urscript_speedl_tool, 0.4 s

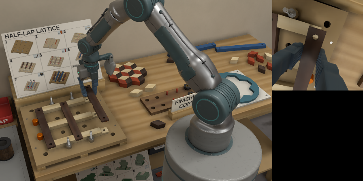R -174 964 1253, 1 100 0, 91 -1 41, 31. Base. Camera 1077, 1 60 80, 100 -2 0

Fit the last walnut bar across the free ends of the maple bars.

speedl(in_tool([0.003, -0.011, 0.063, 0.00, 0.00, -0.03]), a=5)
rq_move(255)
set_base([0.000, 0.000, 0.000])
